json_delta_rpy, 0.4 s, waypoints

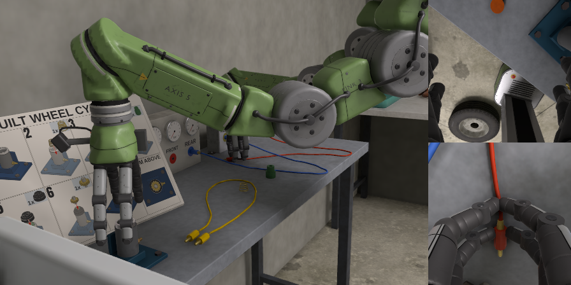R 499 -441 16, -2 -1 -100, -43 90 0, 0, tips 19 -5 147, 18 5 147, -18 13 146, -18 -12 146. L 536 377 168, 0 0 -100, 28 -96 0, 126, tips 18 74 147, 18 -74 147, -18 -74 147, -18 74 147. Base. Camera 235 976 453, 23 -94 -26, -97 -23 -4

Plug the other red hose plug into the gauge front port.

{"right": {"position": {"x": 2.1, "y": 4.8, "z": 28.4}, "rotation": {"roll": 0.0, "pitch": 0.0, "yaw": -1.8}, "thumb": {"thumb_x": -0.1, "thumb_y": 25.9, "thumb_z": -16.3}, "index": {"index_x": 0.0, "index_y": -34.5, "index_z": -23.3}, "middle": {"middle_x": 0.0, "middle_y": -33.4, "middle_z": -19.7}, "ring": {"ring_x": 0.0, "ring_y": 32.6, "ring_z": -19.6}}, "left": {"position": {"x": -0.2, "y": -0.1, "z": 0.1}}, "base": {"forward": 0.2, "left": 0.0, "turn_left": 0.0}}
